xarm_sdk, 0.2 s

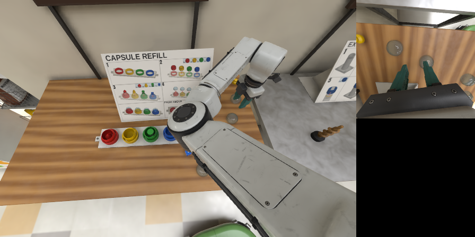R 783 -181 91, -1 1 -100, -100 -5 0, 40. Base. Head -15 62. Camera 504 178 608, 45 -12 -88, -26 -97 0
arm.set_servo_cartesian([783.2, -181.1, 90.7, 179.7, 0.3, -87.2])
arm.set_gripper_position(360)
base.move(0.0, 0.0, 0.0)
head.move(-15.0, 61.9)

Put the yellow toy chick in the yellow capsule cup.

arm.set_servo_cartesian([825.6, -217.2, 90.6, 180.1, -0.1, -80.5])
head.move(-15.0, 61.8)
